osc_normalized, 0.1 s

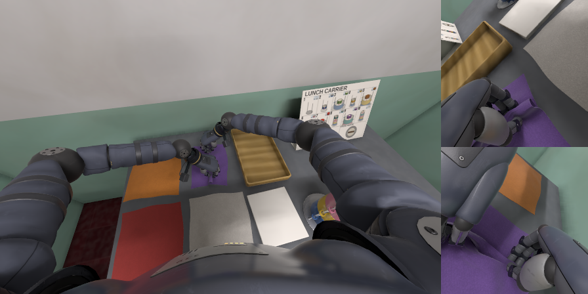R 560 -22 15, -1 -6 -100, 12 99 -6, 0, tips 16 46 121, 21 59 124, 4 58 124, -12 56 122, -28 58 109. L 421 -5 15, 1 6 -100, 12 99 6, 0, tips 15 -44 121, 21 -57 124, 4 -57 124, -12 -55 122, -28 -57 110. Base. Head -9 54. Camera 122 -11 656, 58 -9 -81, -15 -99 0

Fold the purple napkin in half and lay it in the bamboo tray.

[0.000, 0.001, 0.009, 0.000, 0.000, 0.000, 1.00, 0.000, 0.000, 0.000, 0.000, 0.000, 0.000, 0.000, 0.000, 0.000, 0.000, 0.000, 0.000, 0.000, 0.000, 0.000, 0.001, 0.001, 0.008, 0.000, 0.000, 0.000, 0.99, 0.000, 0.000, 0.000, 0.000, 0.000, 0.000, 0.000, 0.000, 0.000, 0.000, 0.000, 0.000, 0.000, 0.000, 0.000, 0.000, 0.000, 0.000, 0.000, 0.000]
